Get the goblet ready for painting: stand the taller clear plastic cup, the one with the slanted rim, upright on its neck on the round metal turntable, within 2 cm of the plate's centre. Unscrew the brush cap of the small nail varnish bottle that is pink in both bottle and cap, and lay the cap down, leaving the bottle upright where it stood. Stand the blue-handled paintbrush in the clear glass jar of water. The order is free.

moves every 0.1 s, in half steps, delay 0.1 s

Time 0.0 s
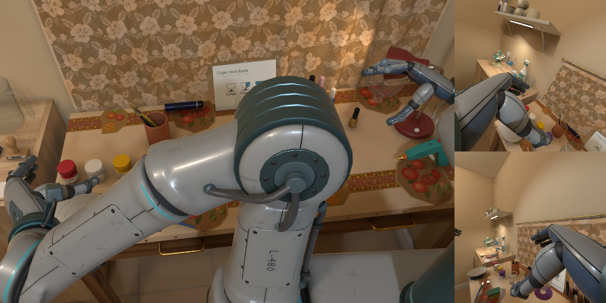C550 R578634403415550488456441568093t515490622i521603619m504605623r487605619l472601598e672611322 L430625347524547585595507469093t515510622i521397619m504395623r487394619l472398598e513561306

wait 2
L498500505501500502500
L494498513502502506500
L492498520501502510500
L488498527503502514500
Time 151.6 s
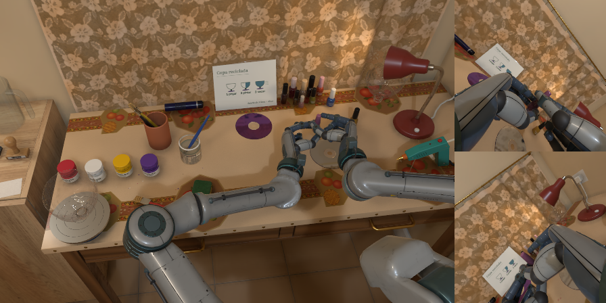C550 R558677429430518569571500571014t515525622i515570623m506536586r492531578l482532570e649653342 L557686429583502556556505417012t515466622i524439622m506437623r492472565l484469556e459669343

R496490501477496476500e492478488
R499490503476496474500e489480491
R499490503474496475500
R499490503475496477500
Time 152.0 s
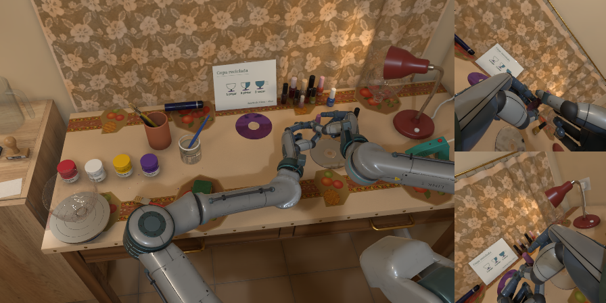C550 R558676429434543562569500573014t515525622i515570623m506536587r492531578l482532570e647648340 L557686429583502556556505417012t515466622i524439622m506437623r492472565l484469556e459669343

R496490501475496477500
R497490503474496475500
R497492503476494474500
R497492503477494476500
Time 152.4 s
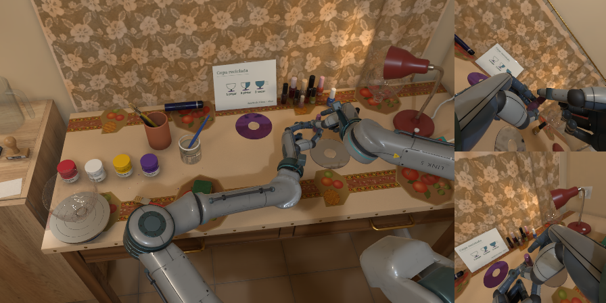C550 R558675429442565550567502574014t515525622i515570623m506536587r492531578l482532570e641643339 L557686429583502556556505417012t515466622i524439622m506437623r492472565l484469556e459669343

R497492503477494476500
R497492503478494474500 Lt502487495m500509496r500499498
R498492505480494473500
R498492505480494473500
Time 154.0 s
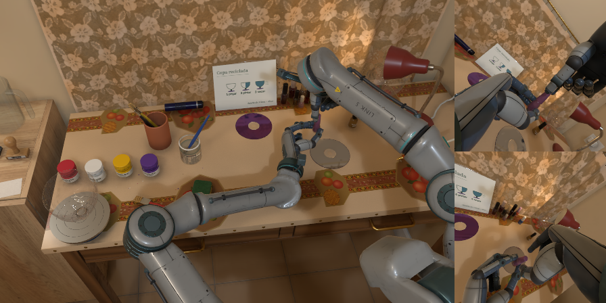C550 R557671430501600494554504584014t515525622i515570623m506536587r492531578l482532570e598639345 L557686429583502556556505417012t516466622i524439622m507438623r492471565l484468556e459669343

hold
Ri500502500m500500501
R500500500t500492501i501510500m499505508
Rt500480502i503521499m498525528
Rt500471500i506527497m498544534
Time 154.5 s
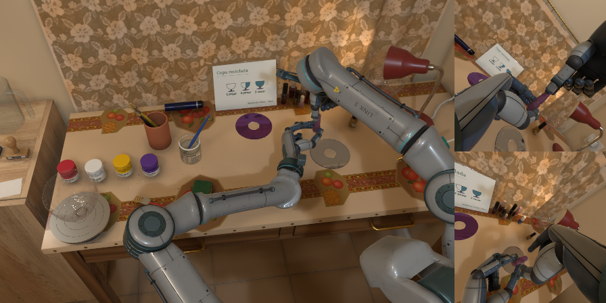C550 R557671430501600494554504584017t515523623i515573623m506538589r492531578l482532570e598639345 L557686429583502556556505417012t516466622i524439622m507438623r492471565l484468556e459669343

Rt500474498i506523496m501558524
Ri506513497
Rm502525500
hold
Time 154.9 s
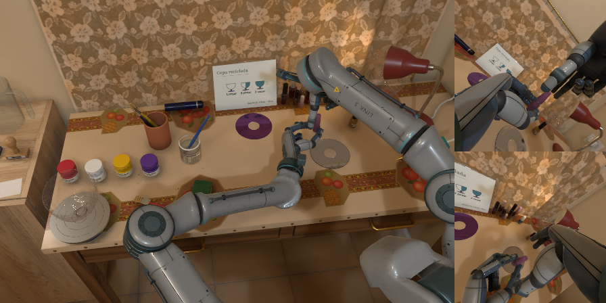C550 R557671430501600494554504584091t515492622i522602620m506595624r492531578l482532570e598639345 L557686429583502556556505417012t516466622i524439622m507438623r492471565l484468556e459669343

hold
Rt500513500i500490503m500488500
hold
Rt500512500i500491502m500488500
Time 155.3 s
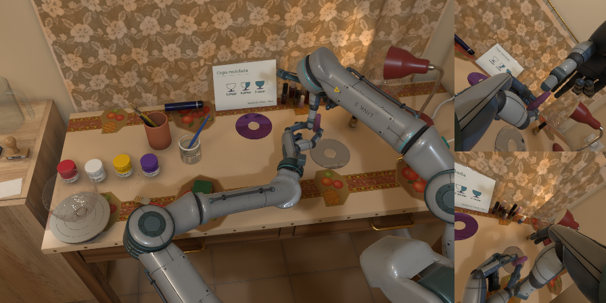C550 R557671430501600494554504584093t515494622i524601620m506601623r492531578l482532570e598639345 L557686429583502556556505417012t516466622i524439622m507438623r492471565l484468556e459669343

Rt500511500i500489502m500488500
Rt500511500i500490501m500488500
Ri500485501m500488500
Rt500506500i500490500m500488500
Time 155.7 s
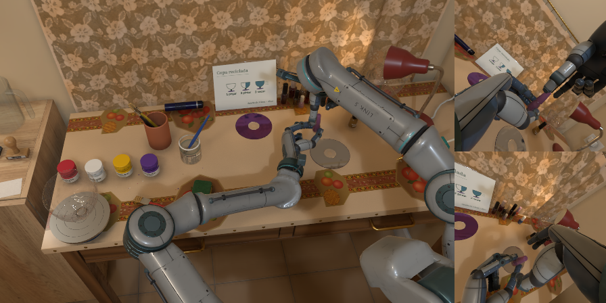C550 R557671430501600494554504584060t515510622i524586623m506584623r492531578l482532570e598639345 L557686429583502556556505417012t516466622i524439622m507438623r492471565l484468556e459669343

Rt500505500i500492500m500488500
Rt500505500i500493500m500494500
Rt500507500i500491500m500495500
Rt500508500
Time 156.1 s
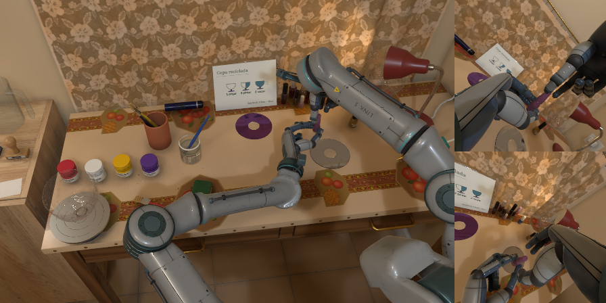C550 R557671430501600494554504584040t515517622i524574623m506570623r492531578l482532570e598639345 L557686429583502556556505417012t516466622i524439622m507438623r492471565l484468556e459669343

Rt500508500
Rt500504499i499496499m500496499r500500499
Rt501513496i499492498m500492497r500499497l501500497
Rt500502500i500501500m500501500r499500500l500500501
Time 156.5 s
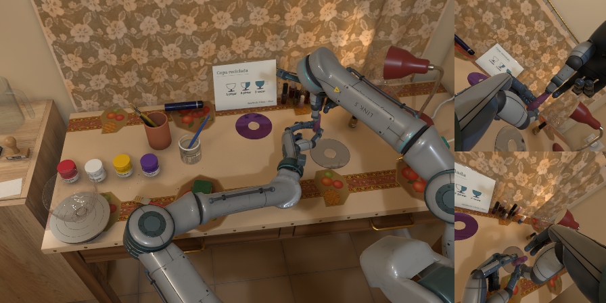C550 R557671430501600494554504584026t515526622i524567623m506567623r492531578l482532570e598639345 L557686429583502556556505417012t516466622i524439622m507438623r492471565l484468556e459669343

Rm500503501l500500501
Rr500501501
Ri500501500
hold
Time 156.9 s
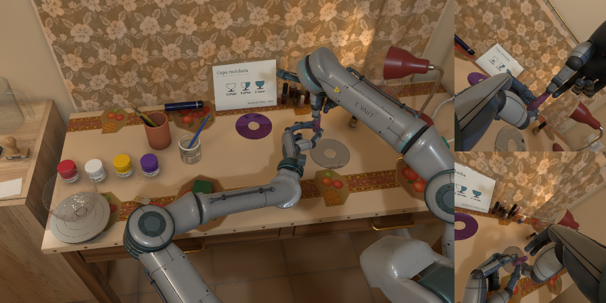C550 R557671430501600494554504584024t515528622i524567623m506567623r491531578l482532570e598639345 L557686429583502556556505417012t516466622i524439622m507438623r492471565l484468556e459669343

R500506500
R499518498
R497524499
R497524499
R499520498
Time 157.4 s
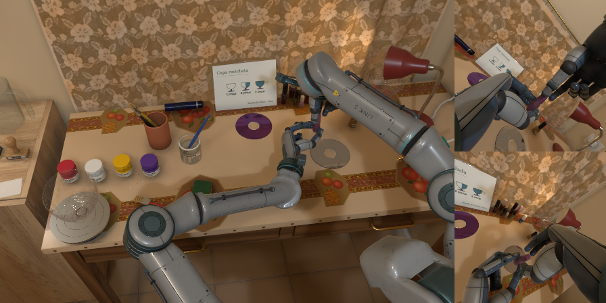C550 R557674430501600494554504584024t515528622i524567623m506567623r492531578l482532570e599639345 L557686429583502556556505417012t516466622i524439622m507438623r492471565l484468556e459669343

hold
hold
hold
Rt500505500i500496500m500495500
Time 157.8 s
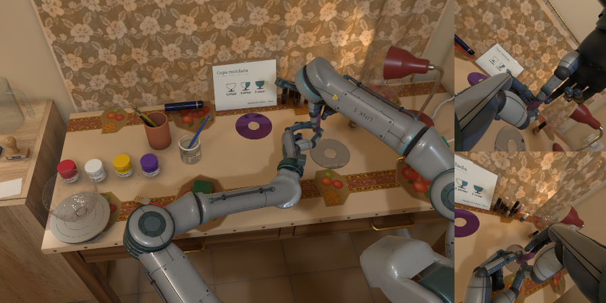C550 R557677430501600494554504584024t515528622i524567623m506567623r492531578l482532570e600639346 L557686429583502556556505417012t516466622i524439622m507438623r492471565l484468556e459669343

hold
Rt500505500i500495500m500495500
Rt500505500i500495499m500495500
Rt500504500m500495500
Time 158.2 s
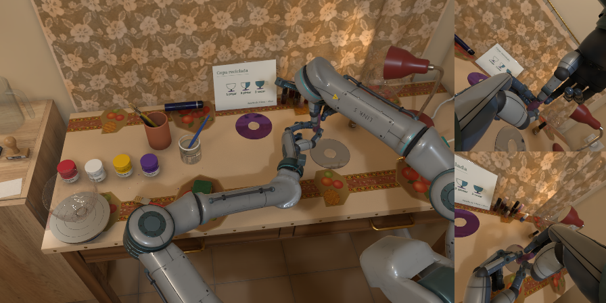C550 R556677430501600494554504584014t515533622i524562623m506561623r492531578l482532570e600639346 L557686429583502556556505417012t516466622i524439622m507438623r492471565l484468556e459669343

Rt500504500m500495500
Rt500502499i500501500m500499499
Rt501508497i499499500m500497498r500499497l501500498
Rt501509496i499497499m500496497r500499496l502499496
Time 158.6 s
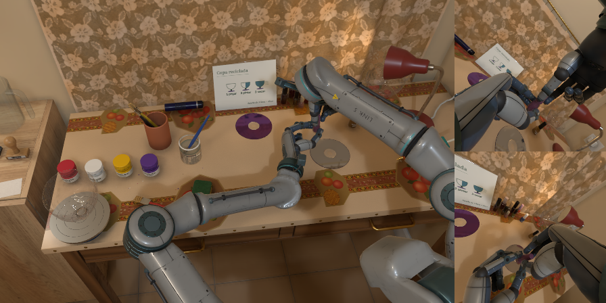C550 R557677430501600494554504584010t515535622i524561622m506559623r492531578l482532570e600639346 L557686429583502556556505417012t516466622i524439622m507438623r492471565l484468556e459669343

Rr500499496
Ri499495499m499494498r500499496l502499496
Rr500499496l501499496
Rr500499496l501499496
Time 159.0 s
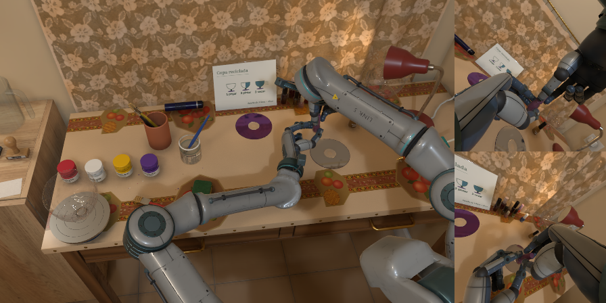C550 R556677430501600494554504584008t516536621i523561622m506559623r492530574l483531565e600639346 L557686429583502556556505417012t516466622i524439622m507438623r492471565l484468556e459669343

Rt500508497r500499496l501499496
Rt500509497r500499496l501500497
Rt502518493i499492498m500491496r500499496
Rt504529485i498485495m499485492r500500496l500501500
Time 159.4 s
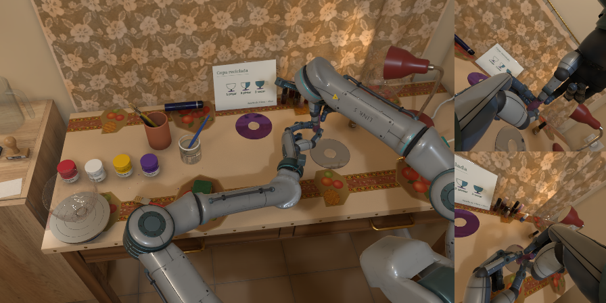C550 R556677430501600494554504584008t515536621i523560622m506558623r492529570l484530560e600639346 L557686429583502556556505417012t516466622i524439622m507438623r492471565l484468556e459669343

Rt505535480i497482494m499481490l500501499
Rt505533480i497480493r500500496l500501499
Rt505534479i496475490l500501499
Rt506535476i495473489r500500496l500500499 Lt500488496r500500498
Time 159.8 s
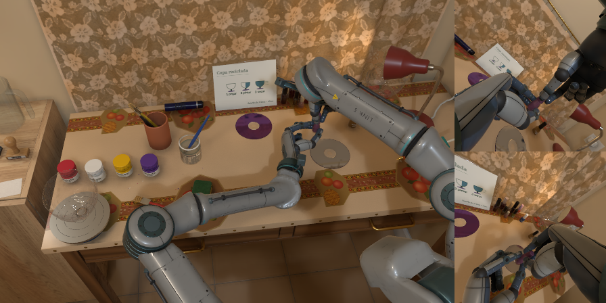C550 R557677430501600494554504584000t516542620i525560622m505548618r492529566l483531558e600639346 L556686429583502556556505417012t517466622i524439622m507439622r492471565l484468556e459669343

Rt505533479i494475490m500496498
Rt504528484i495476490m500498500l500500499 Lt501476490i498513497m499512495r500499499l500501502
Rt504528485i495476491 Lt504462479i497520493m498519490l500501503
Rl501500500 Lt505457473i496524491m498522488l500500502
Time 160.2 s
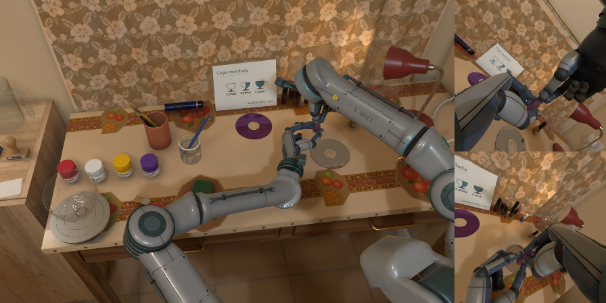C550 R556677430501600494554504584000t515542620i525561623m505547619r492529564l483531556e600639346 L557686429583502556556505417011t517466622i524440622m507440622r492471565l483469557e459669343

Rt505529483i494474490m500496499 Lt505456472m497522488r499500498
Rt505533478i493472488m500494497 Lm496523488l501500500
Rt506537474i493471487m500492496 Li496523491m498522488
Rt507538472i492470486m500492495 Lt506456471l501500500
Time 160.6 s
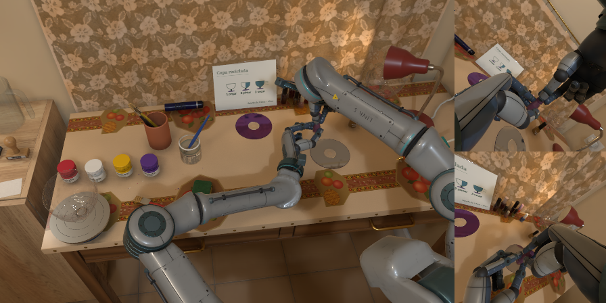C550 R556677430501600494554504584000t515542621i526560622m505547619r492529564l483531556e600639346 L557686429583502556556505417010t516466622i523441622m505441622r492471565l483469557e459669343

R500500500500492500500t507540472i492468485m500490495
R500500500501482502500m500491495
R501500502501474502500
R501500502501472502500
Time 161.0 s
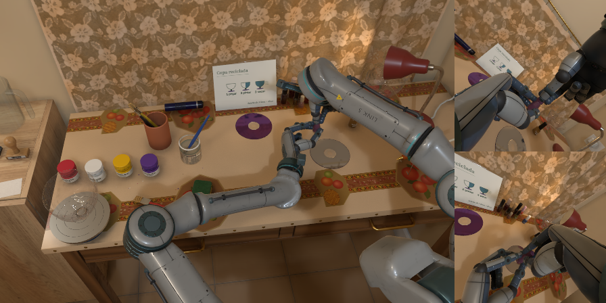C550 R556677430501600495547504588000t515543621i525559622m505546619r492529564l483531556e603639346 L556686429583502556556504417010t516466622i526442622m506441622r492471564l483469557e459669343

R501500502500478500500
Rt507540471i492468484m500493496
hold
hold
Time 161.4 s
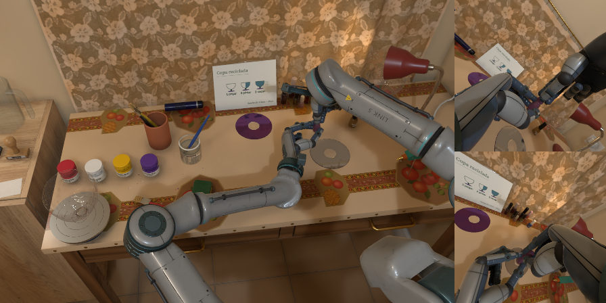C550 R557677430501600495536504593000t516543621i525559622m505546619r492529564l483531556e608638346 L556686430582502557556504418010t517466622i526442622m506441622r492471564l483469557e459669343

R503502501499476503500
R503502503499452503500m500494497
R505502502499436504500
R503502503499434504500t505540471m500496499 Lt506455470i493522491m499521489
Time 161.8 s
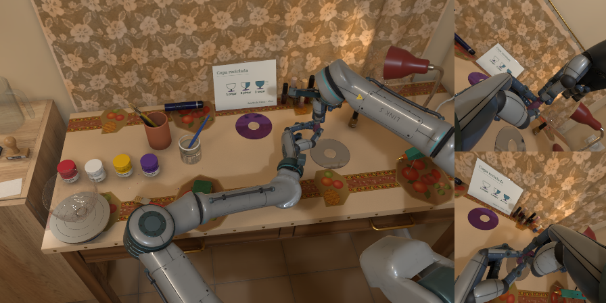C550 R557677430501600494514505599000t518543621i525560622m505544619r492529564l483531556e613639346 L556686429582502557556504418010t517467622i526442622m506441622r492471564l483469557e459669343

R501502504501456502500i493466483m500499499
hold
R501500502t501538472 Li495524490m500522488
hold
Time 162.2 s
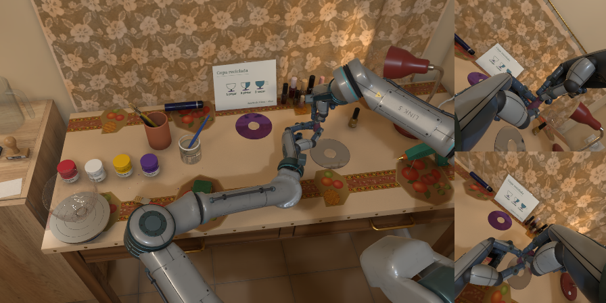C550 R557677430501600495488505599000t520544620i524560622m505543618r492529564l483531556e621642347 L557686429583502556556505418010t517466622i524441622m504440623r492471564l483469557e459669343

Rm500500501 Lt504459475i496523491m500520489
Lt503465481i498519493m500516491
Lt502470485i498517495m499513493
Lt501473487i498515495m498512494
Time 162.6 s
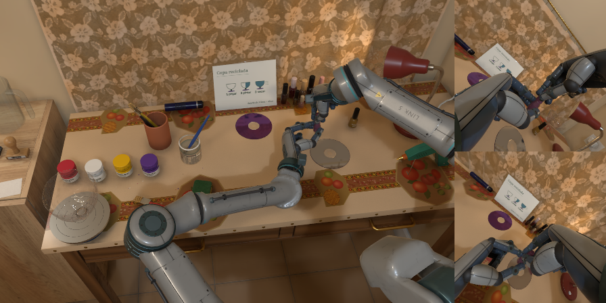C550 R557677430501600495488506599000t520544620i524560622m505543619r492529564l483531556e622642347 L557686429583502556556505417010t517466622i523440622m509440623r492471564l483469557e459669343

Rt500537472i493465482 Lt500475489i498513496m497511495
Lt500477490i498512497m499510496
Lt500478491i498511497m499509496
R500500500500500500500 Lt500479491m500508496
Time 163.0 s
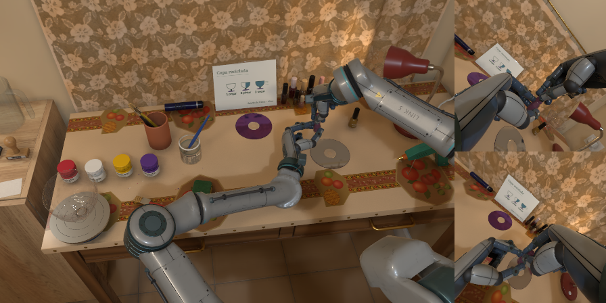C550 R557677430501600494488506599000t519544620i524560622m505543619r492529564l483531556e622642347 L557686429583502556556505417011t516466622i523440622m506440623r492471564l483469557e459669343

Rt499537472m500499500
hold
hold
Rt500533477i494472487l500500501
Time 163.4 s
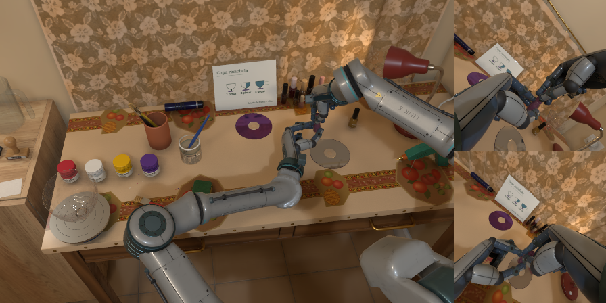C550 R557677430500600494488506599000t519544620i524559622m505543619r492529564l483531556e622642347 L557686429583502556556505417011t516466622i523440622m507440623r492471564l483469557e459669343

Rt498515493i497487496
Rt500499500i500501500m500501500r501500500l501500500 Lt500480492i499510497m499508497
Rt500497500i500503501m500503501r501500500l501500500
Rt499496500i500504501m499506501r499500500 Lt500481493
